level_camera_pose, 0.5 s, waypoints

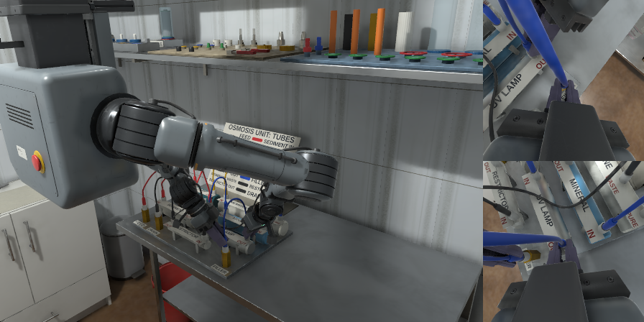R 3 675 1111, -34 80 50, 83 0 56, 12. L -82 670 1060, 56 82 -12, -20 -1 -98, 12. Base. Camera 1615, -1 35 94, 100 3 0
R501669528466580550583500556012 L479667515556582488480499402012 B500500500

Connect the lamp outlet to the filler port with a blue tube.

R501668528467581548583501555000 L480667515555583488480500402000
